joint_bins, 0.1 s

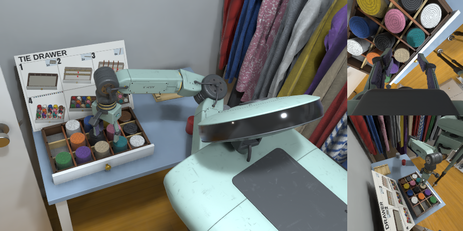R joints 49 108 -70 115 -65 99 -43, 618 88 132, 1 0 -100, -91 -41 -1, 62. Torso joints 580. Base. Camera -74 469 1056, 49 -50 -72, -61 -78 12

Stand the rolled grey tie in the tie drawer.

141 124 132 132 128 132 120 133 128 128 128 128
